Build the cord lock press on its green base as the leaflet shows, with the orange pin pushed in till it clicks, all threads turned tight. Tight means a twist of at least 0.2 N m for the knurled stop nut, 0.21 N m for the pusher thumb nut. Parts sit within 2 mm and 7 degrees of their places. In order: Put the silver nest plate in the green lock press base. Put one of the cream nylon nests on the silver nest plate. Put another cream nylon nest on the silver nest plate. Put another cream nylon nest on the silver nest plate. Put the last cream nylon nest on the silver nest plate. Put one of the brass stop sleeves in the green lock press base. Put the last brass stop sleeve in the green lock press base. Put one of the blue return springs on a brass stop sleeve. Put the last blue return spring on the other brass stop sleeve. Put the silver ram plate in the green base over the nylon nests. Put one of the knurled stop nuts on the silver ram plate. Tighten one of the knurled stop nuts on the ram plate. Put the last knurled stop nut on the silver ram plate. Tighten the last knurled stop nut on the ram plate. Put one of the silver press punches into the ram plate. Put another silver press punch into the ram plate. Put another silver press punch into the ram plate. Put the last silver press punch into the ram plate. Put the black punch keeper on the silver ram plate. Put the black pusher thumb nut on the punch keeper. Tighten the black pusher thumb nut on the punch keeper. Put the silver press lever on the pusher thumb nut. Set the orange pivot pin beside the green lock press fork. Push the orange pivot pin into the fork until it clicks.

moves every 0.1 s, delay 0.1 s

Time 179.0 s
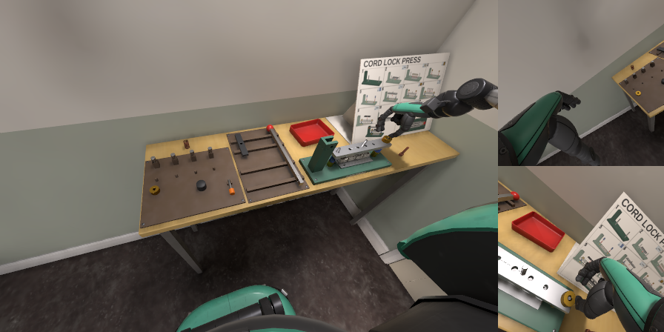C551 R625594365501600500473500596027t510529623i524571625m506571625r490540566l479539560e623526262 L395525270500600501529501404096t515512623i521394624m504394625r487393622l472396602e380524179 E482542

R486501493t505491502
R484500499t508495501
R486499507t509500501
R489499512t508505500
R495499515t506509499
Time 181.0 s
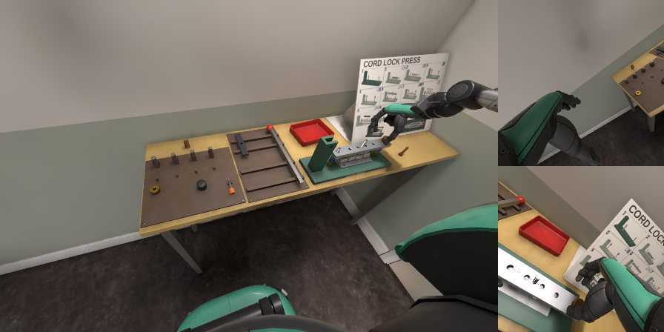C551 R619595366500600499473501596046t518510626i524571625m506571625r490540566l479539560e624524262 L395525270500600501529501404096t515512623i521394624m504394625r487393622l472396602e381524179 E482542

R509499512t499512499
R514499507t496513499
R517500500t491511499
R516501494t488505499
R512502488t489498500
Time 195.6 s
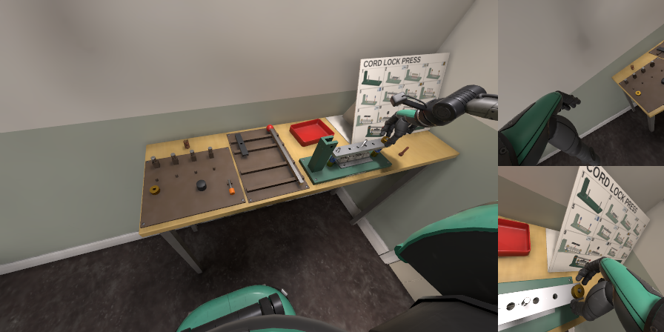C551 R623595360500600501537499593036t514521624i524572626m506572625r490540566l479539560e624518257 L395525270500600501529501404096t515512623i521394624m504394625r487393622l472396602e380524179 E482542

R484474496500497500500
R467476492500493500500
R453482489499490500500
R447487488499489500500e501499494
R444490487499489500500
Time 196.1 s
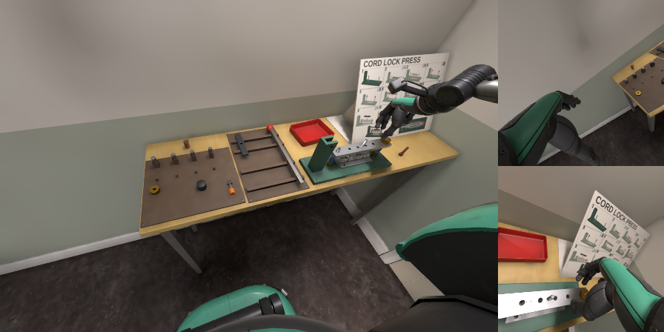C551 R609584357500600501527499596036t514521624i524572626m506572625r490540566l479539560e624514253 L395525270500600501529501404096t515512623i521394624m504394625r487393622l472396602e381524179 E482542

R444490487500489500500
R444490487500489500500
R444490487500489501500
R444492487499488501500
R446493487499487500500
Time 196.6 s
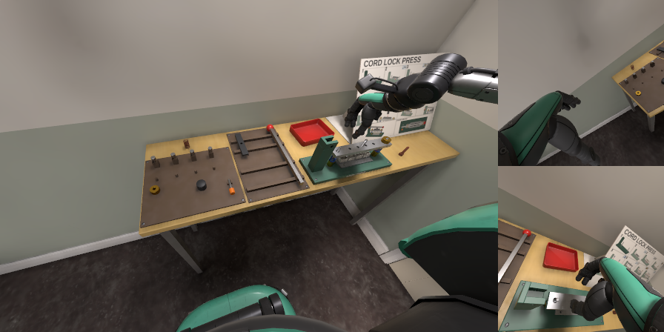C551 R579579350500600501508499600036t514521624i524572626m506572625r490540566l479539560e624515254 L395525270500600501529501404096t515512623i521394624m504394625r487393622l472396602e381524179 E482542

R445497487499487500500
R444500487500488501500
R444504487500488501500
R444507487500488500500
R444509487500489500500
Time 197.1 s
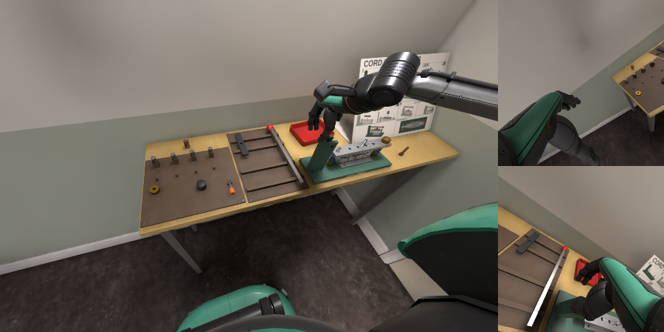C551 R550578344500600500485500599036t514521624i524572626m506572625r490540566l479539560e623526265 L395525270500600501529501404096t515512623i521394624m504394625r487393622l472396602e380524179 E482542

R444511487500489500500
R444512487500489500500e475539533
R444512487500489500500
R444512487500488500500
R445513486500488500500
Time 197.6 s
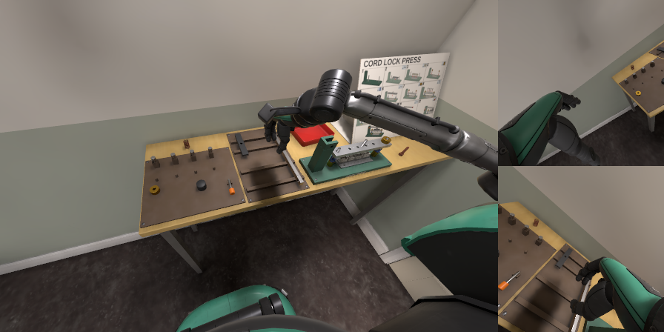C551 R521584338500600500466500594036t514521624i524572626m506572625r490540566l479539560e611547282 L395525270500600501529501404096t515512623i521394624m504394625r487393622l472396602e380524179 E482542

R445513486500488500500
R445512487500489500500
R444512487500489501500
R445512487500488501500e458516517
R445512487500488501500e457512515
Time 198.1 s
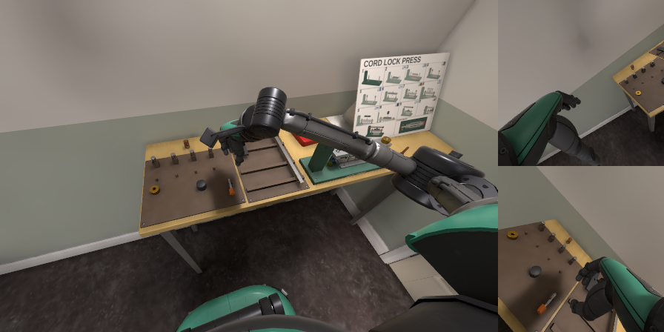C551 R492591331500600500447500585036t514521624i524572626m506572625r490540566l479539560e590562295 L395525270500600501529501404096t515512623i521394624m504394625r487393622l472396602e381524179 E482542

R445512487500489500500
R445512486500489500500
R445512486501488501500
R445512487501488501500
R445513487500489501500
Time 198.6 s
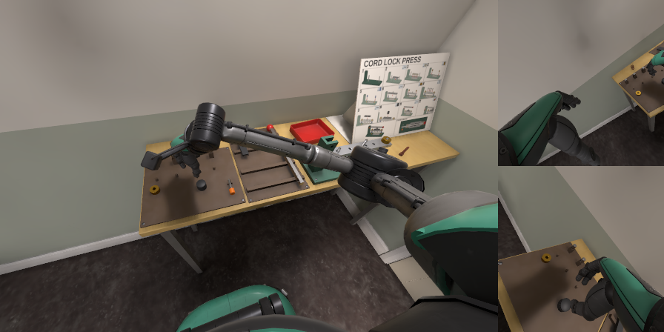C551 R463597324500600500430500571036t514521624i524572626m506572625r490540566l479539560e566568302 L395525270500600501529501404096t515512623i521394624m504394625r487393622l472396602e381524179 E482542

R446513488500490501500e456500500
R450514489500491501500e459498499
R463516491500493501500e471496499
R477518495500494501500e484499498
R490515499
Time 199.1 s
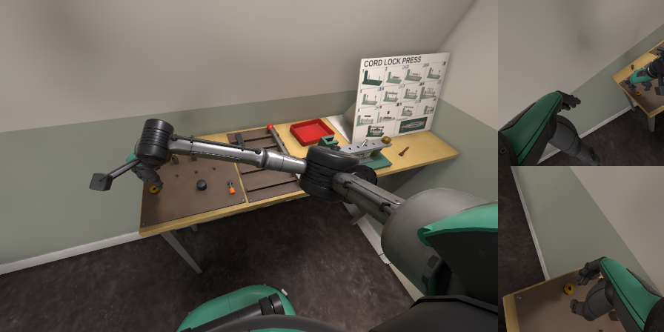C551 R439605319501600500419501559036t514521624i524572626m506572625r490540566l479539560e544568302 L395525270500600501529501404096t515512623i521394624m504394625r487393622l472396602e381524179 E482542

R498511500
R501506500
hold
hold
R500500500
